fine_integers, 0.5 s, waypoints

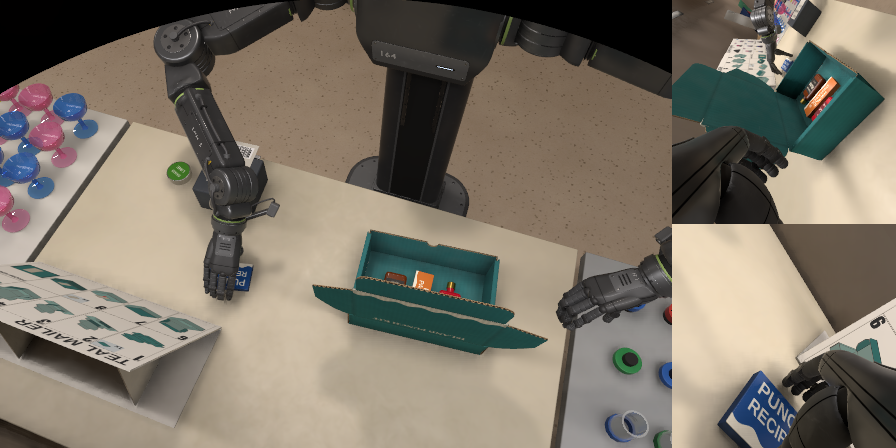R 598 -234 16, 8 -16 -98, 97 25 3, 78, tips 12 -6 104, 18 85 105, 4 85 106, -11 85 103, -24 84 88. L 517 393 152, 32 0 -95, -26 96 -9, 62, tips 13 -3 104, 18 -77 105, 3 -77 105, -10 -77 102, -23 -78 91. Base. Camera 900 115 942, -45 -18 -87, -33 94 -2
59789,-23353,1590,18313,23476,-1244,7844,1231,-636,10449,1756,8458,10545,354,8478,10557,-1068,8526,10256,-2379,8446,8765,51681,39262,15215,-3942,27933,-707,6162,1265,-258,10427,1757,-7678,10530,347,-7683,10540,-1024,-7677,10174,-2285,-7820,9052,0,0,0

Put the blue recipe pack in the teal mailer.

59740,-23320,1386,18303,23470,-1227,6853,1231,-136,10449,1752,7856,10553,354,8078,10557,-1068,8126,10256,-2379,8346,8865,51666,39355,15192,-3825,27949,-728,6206,1217,-281,10489,1761,-7673,10533,351,-7678,10544,-1090,-7667,10161,-2272,-7756,9043,0,11,3
